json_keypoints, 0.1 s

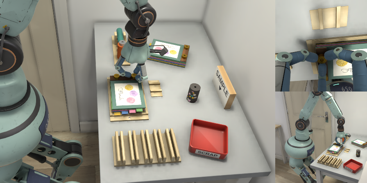R 344 92 840, -1 0 -100, -60 -80 1, 18, tips 0 -16 132, 18 6 132, -12 10 132. Base. Camera 199 -667 1558, 15 68 -72, 99 -14 7
{"arm": {"points": [345.6, 91.7, 959.9, 355.4, 107.1, 839.8, 332.6, 76.5, 840.0], "thumb": [0.0, -16.0, 131.8], "index": [18.4, 5.7, 132.0], "middle": [-12.3, 10.2, 132.0]}, "base": [0.0, 0.0, 0.000]}

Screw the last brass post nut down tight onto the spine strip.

{"arm": {"points": [344.9, 91.6, 972.1, 360.9, 115.3, 851.9, 325.8, 68.2, 852.3], "thumb": [0.0, -27.5, 132.0], "index": [25.0, 12.7, 132.0], "middle": [-23.4, 14.8, 132.1]}, "base": [-0.1, -0.1, 0.000]}
